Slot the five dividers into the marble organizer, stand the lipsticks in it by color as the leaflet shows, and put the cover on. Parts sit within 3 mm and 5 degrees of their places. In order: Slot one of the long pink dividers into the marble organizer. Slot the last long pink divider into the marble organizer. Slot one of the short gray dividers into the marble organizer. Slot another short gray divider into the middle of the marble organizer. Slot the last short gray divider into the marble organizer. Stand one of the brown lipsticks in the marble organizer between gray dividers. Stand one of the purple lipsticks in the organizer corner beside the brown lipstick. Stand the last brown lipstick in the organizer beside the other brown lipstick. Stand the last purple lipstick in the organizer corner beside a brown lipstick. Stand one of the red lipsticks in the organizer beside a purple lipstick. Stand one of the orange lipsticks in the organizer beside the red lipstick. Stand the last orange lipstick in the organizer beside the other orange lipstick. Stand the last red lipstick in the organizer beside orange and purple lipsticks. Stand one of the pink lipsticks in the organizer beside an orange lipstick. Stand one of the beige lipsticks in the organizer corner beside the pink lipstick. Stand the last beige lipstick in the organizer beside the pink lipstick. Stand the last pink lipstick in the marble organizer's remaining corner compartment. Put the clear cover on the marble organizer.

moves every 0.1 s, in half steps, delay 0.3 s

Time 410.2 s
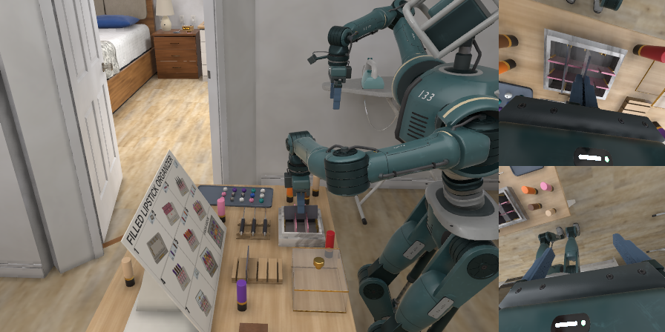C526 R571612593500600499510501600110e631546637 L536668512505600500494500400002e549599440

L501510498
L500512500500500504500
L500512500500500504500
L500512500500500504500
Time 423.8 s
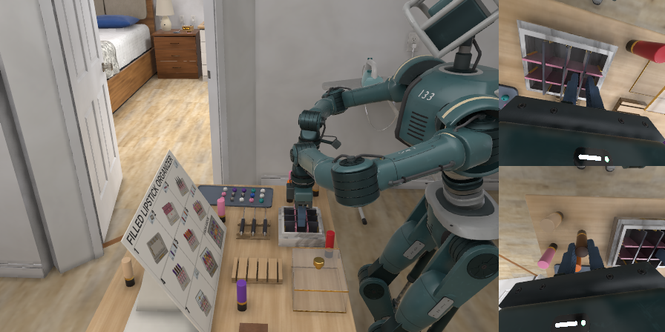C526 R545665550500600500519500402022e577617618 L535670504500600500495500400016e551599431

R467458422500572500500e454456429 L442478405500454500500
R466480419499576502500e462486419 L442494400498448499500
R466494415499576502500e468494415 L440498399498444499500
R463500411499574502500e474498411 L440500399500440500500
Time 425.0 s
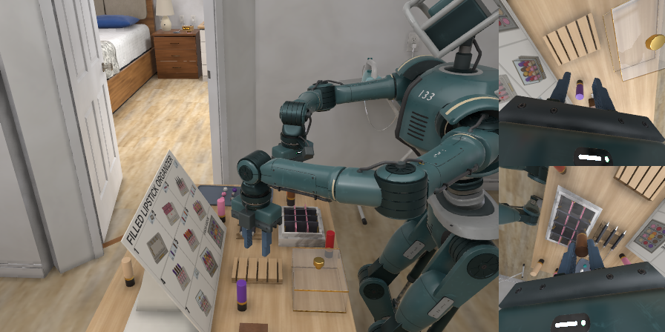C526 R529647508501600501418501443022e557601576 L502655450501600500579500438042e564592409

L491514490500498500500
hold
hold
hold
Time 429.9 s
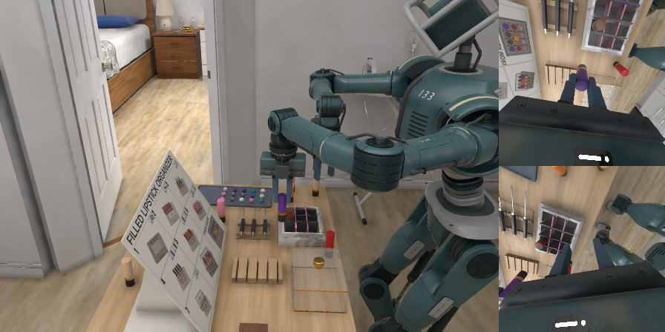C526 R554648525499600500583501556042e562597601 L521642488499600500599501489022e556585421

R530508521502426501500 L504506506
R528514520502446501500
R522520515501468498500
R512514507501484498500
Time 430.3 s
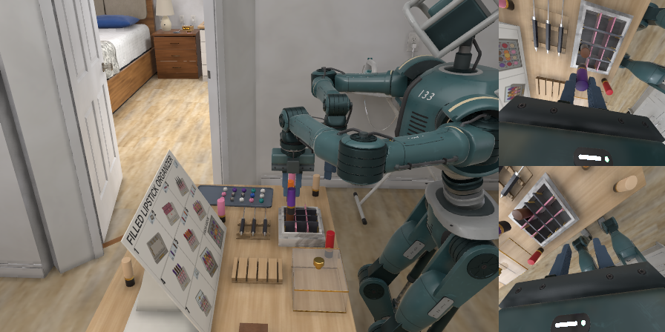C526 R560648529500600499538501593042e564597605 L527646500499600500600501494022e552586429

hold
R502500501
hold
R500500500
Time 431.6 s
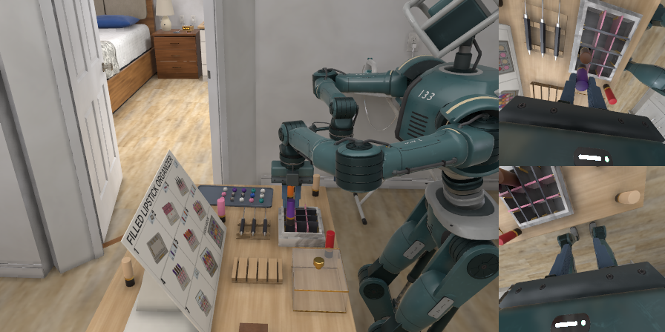C526 R565651532500600500509500600042e565598608 L527658500500600499600500494022e551591430

L500512500500500500511
hold
hold
hold
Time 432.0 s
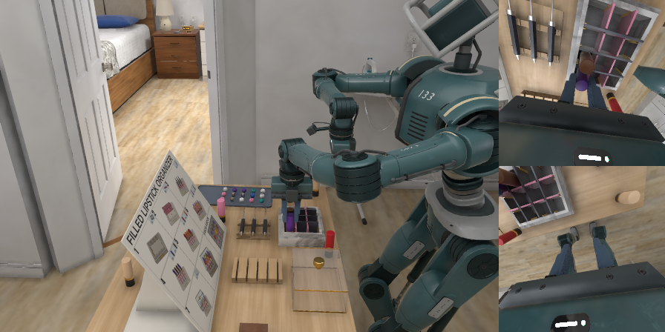C526 R565651532500600500509500600042e565598608 L527668500499600500600501494022e552597430

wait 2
L500480500
L500458500
L500430500
L500420500e500456496
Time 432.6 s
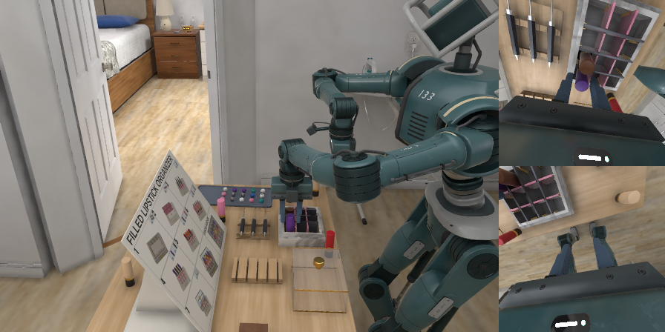C526 R565651532500600500509500600042e565598608 L527667500500600500600500494033e551597431

L500456500
L500502500499500497500
L501516498
hold
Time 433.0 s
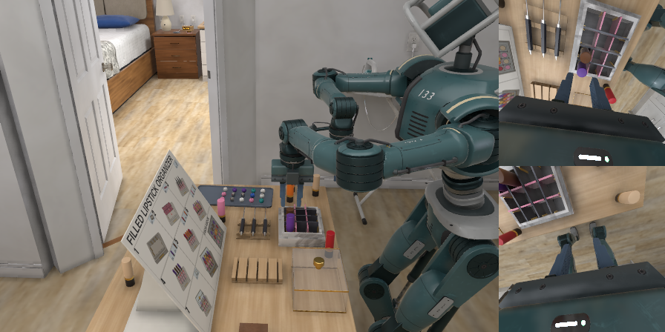C526 R565651532500600500509500600042e565598608 L527653501499600500600501494033e552590429

hold
hold
B499499502
B498496506
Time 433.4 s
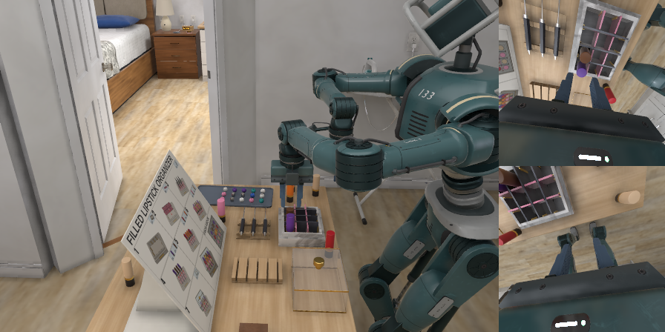C526 R565651532500600500509500600042e565598608 L527655500500600500600500494033e551590430

L500500500 B497494511
B496492516
B494490520
B493487524
B492485528
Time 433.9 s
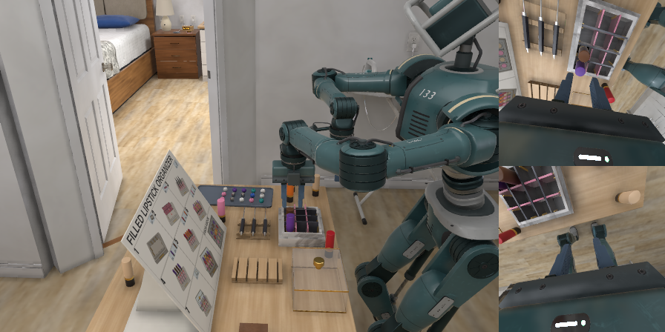C526 R566651532500600500508500600042e564598608 L528655500500600500600500496033e554590430

B491482532
B490480536
B489478540
B488477544
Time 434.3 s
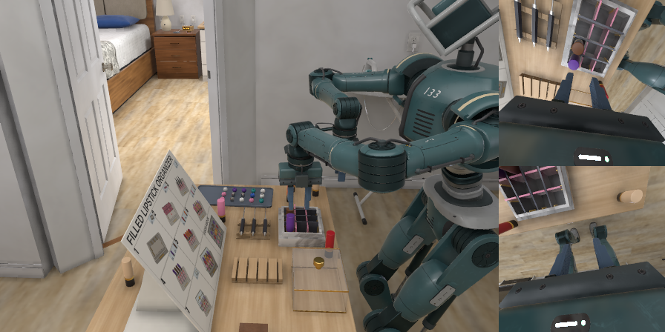C526 R568651532500600500501500600042e561598607 L533655497500600500600500503033e563590429

B487475548
B486473552
B485470554
B485469557
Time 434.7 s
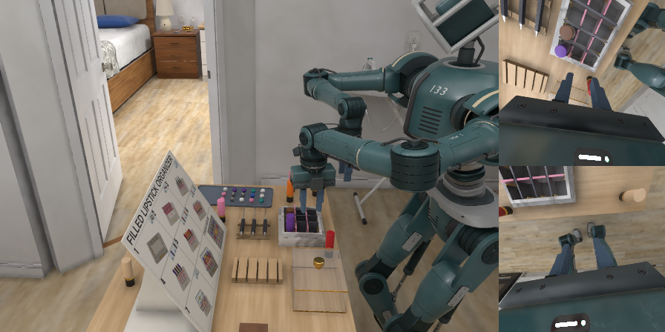C526 R572651532500600500489500599042e556598606 L541655493500600500599500515033e580590429

B484467560
B483466563
B483464566
B483463568
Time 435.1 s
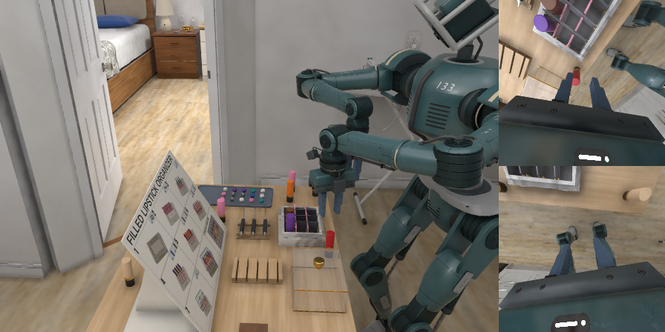C526 R577651533500600500472500596042e550598603 L553655489500600500595500531033e602590432

B482462570
B481462571
B481461573
B481460574
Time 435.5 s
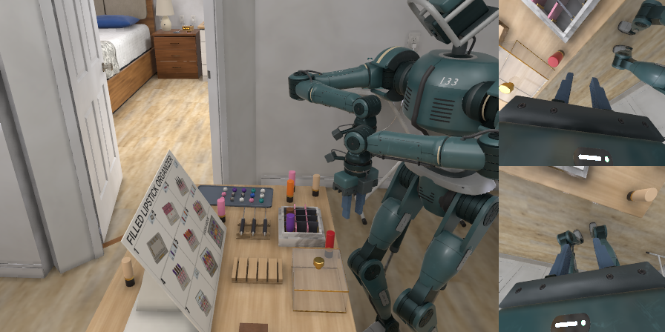C526 R583651535500600500454500589042e542598598 L569655487500600500587500549033e627590441

B481459575
B480458576
B480458576
B480458577
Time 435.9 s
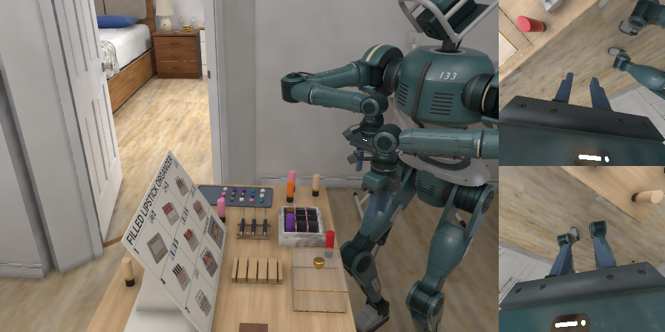C526 R590651538500600500436500576042e536598591 L586655488500600500574500567033e653590457

B481459576
B481459576
B481459576
B481459575
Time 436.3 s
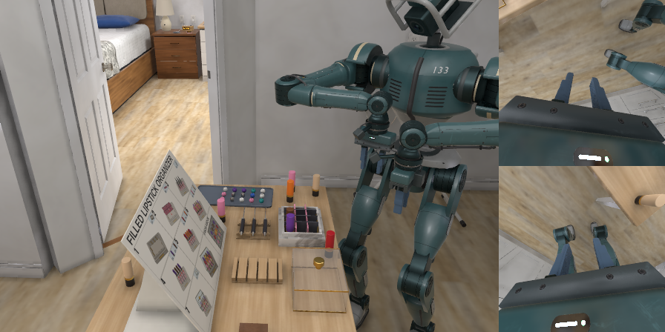C526 R595651544500600500420500560042e530598583 L603655494500600500556500583033e676590479

B481460574
B481461572
B481462570
B482462569
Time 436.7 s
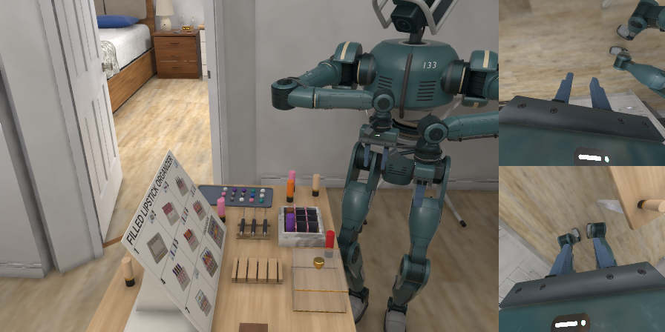C526 R599651549500600500408500539042e527598573 L618655503500600500536500593033e693590505

B482463567
B483465565
B484467562
B485468559
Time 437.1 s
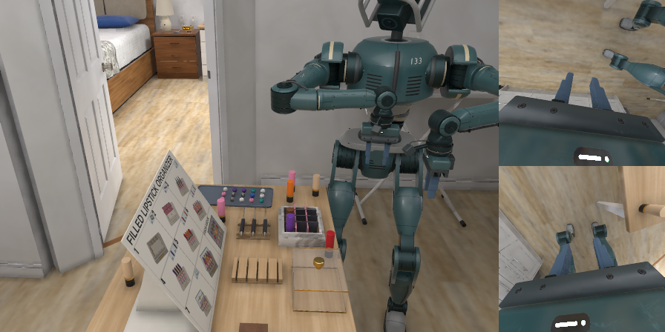C526 R602651556500600500402500519042e526598563 L630655515500600500515500599033e702590533

B485470556
B485471553
B486473550
B487475547
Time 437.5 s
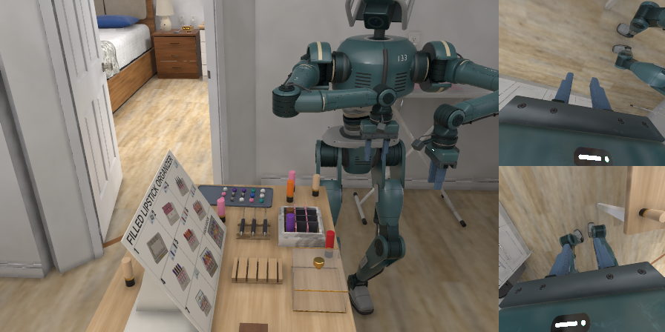C526 R603651562500600500400500500042e527598555 L638655527500600500496500600033e706590558

B489478543
B490480538
B490481534
B491483531
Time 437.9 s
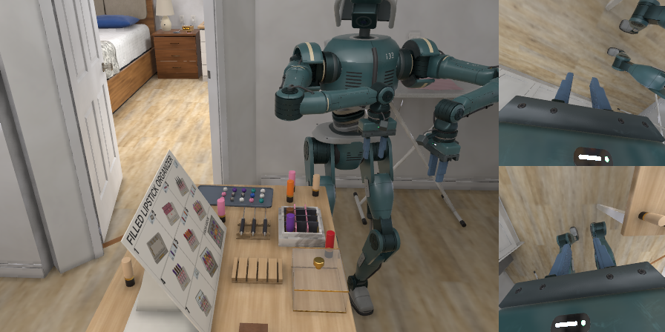C526 R602651567500600500401500484042e529598549 L643655538500600500481500598033e705590580

B493486527
B494488522
B495491518
B496493514
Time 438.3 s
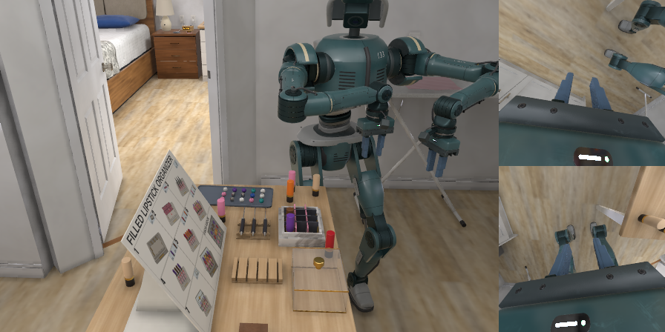C526 R602651571500600500403500474042e531598544 L645655546500600500470500595033e703590594

B497495509
B498497504
hold
hold
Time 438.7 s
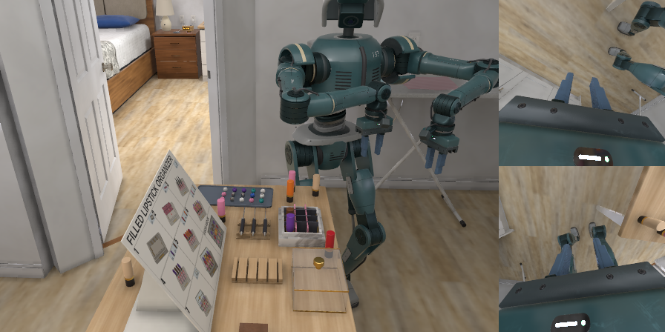C526 R602651572500600500405500468042e533598542 L646655551500600500465500594033e701590601

R496500498
R479500493500502500500
R453502487497504501500
R420504478497508503500
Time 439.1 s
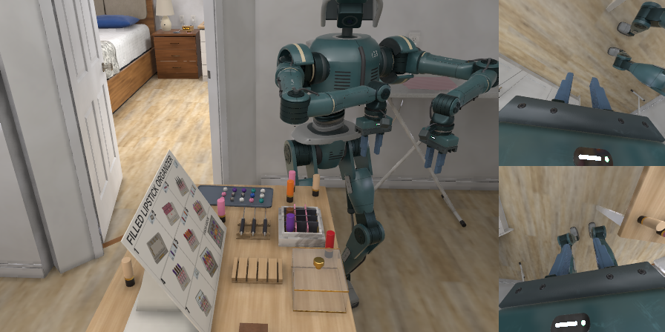C526 R601651573500600500405500468042e532598542 L646655551500600500464500593033e701590602

R396504470497512503500
R382504466495516502500
R377504467492518503500
R377504467491520505500
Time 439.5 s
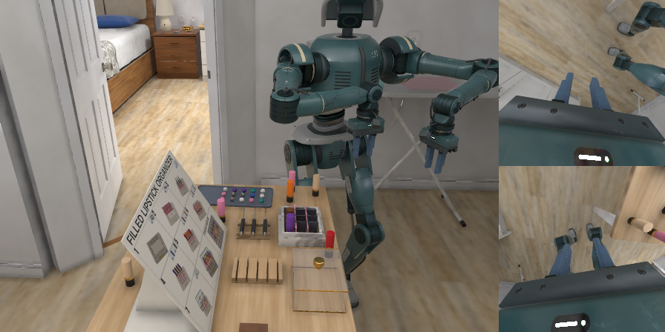C526 R592652570499600498404498471042e522597543 L646655551500600500464500593033e701590602

R378502465491522505500
R376502464490524504500
R378504465490524504500
R378504465490524504500
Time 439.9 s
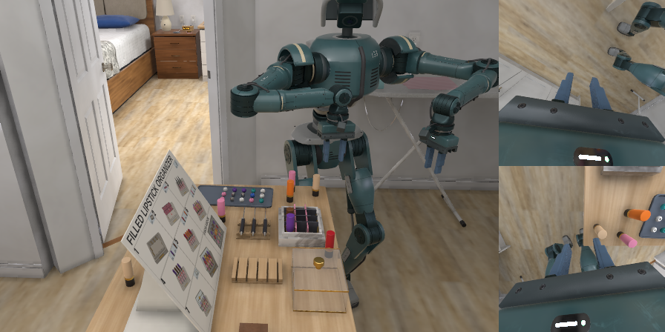C526 R565652562497600494401496484042e492596555 L646655551500600500464500593033e701590603

R379504463488524504500
R379502463488524504500
R377502462488526504500
R377502462487526501500e470486604
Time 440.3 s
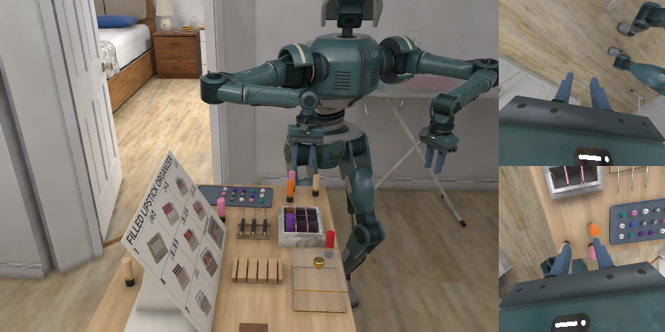C526 R538653555492599487400493502042e469592579 L646655551500600500464500593033e701590603

R378504465487524501500e480494596
R379504463487522501500
R379504463488522502500
R379502463489522500500
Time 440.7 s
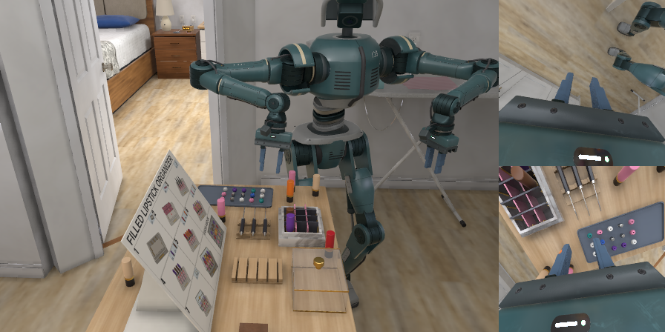C526 R511654547488597480403492521042e460588604 L646655551500600500464500593033e701590603

R378502465487522499500e500498537
R378502465487518499500e500504526
R378504465489516500500e500506515
R381508464491516501500
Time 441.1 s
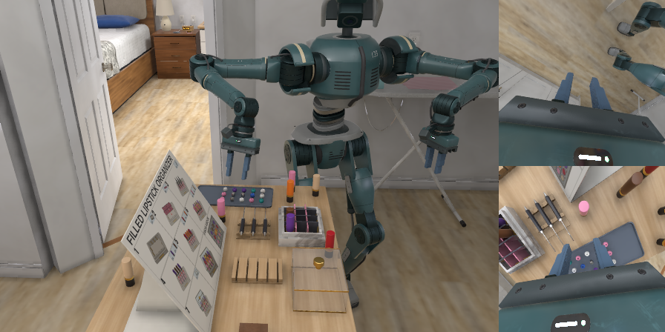C526 R484655539484595474408494538042e458586618 L646655551500600500464500593033e701590603

R388512467492514499500
R417516475494508500500
R452522485
R482516492
